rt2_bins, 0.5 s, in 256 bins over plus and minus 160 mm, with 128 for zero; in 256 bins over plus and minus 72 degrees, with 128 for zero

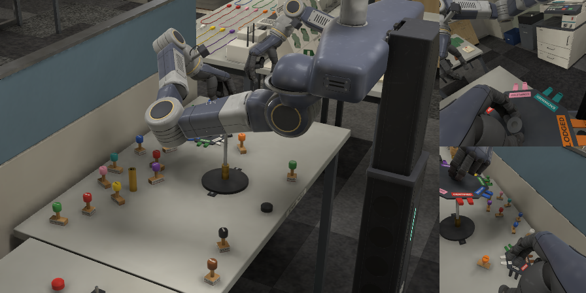R 404 -366 221, -16 21 -96, 77 64 1, 38, tips 15 20 124, 24 73 125, 6 73 125, -10 40 66, -21 39 59. L 384 -66 245, -38 14 -91, 36 93 -1, 17, tips 15 -30 124, 24 -62 125, 5 -62 125, -10 -43 56, -22 -42 51. Base. Camera -366 1414 1005, 41 -78 -47, -89 -46 1

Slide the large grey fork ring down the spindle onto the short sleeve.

0 127 124 131 128 128 128 154 128 128 128 128 128 128 128 128 128 128 128 128 128 128 128 127 124 126 128 128 126 248 128 128 128 128 128 128 128 128 128 128 128 128 128 128 128 128 128 128
